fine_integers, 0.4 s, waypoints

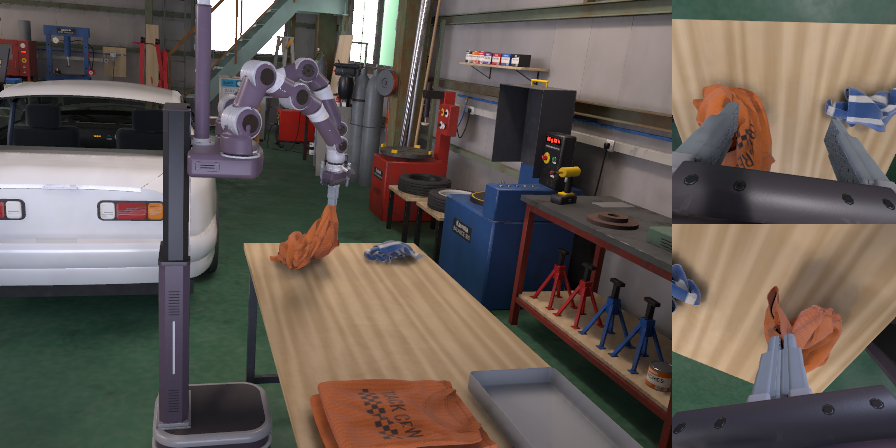R 433 18 1093, 0 4 -100, -77 -64 -2, 3. L 490 245 1121, 0 -1 -100, 99 -16 0, 92. Base. Camera -106 -2235 1654, 23 93 -27, 97 -22 7
43318,1777,109318,-28177,13152,252,313,49038,24482,112064,23848,20274,-105,9191,0,0,0

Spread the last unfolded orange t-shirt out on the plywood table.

42668,106,113276,-25942,16571,755,526,49002,25209,112692,23457,20398,-353,9191,35,-2,-1
